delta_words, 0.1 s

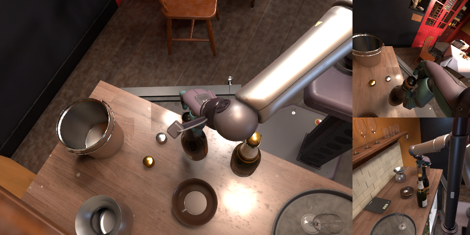R -59 637 258, -24 97 -8, -33 0 94, 30, tips 16 16 107, 16 78 107, 6 43 73, -10 41 65, -22 39 59. Camera 1855, -13 92 38, 99 14 0

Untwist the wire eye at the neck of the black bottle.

R right 2 up 8 away 2 tipnear 1 tipright 1 open 1t499499500i500500500m500500501r500500500l500500500
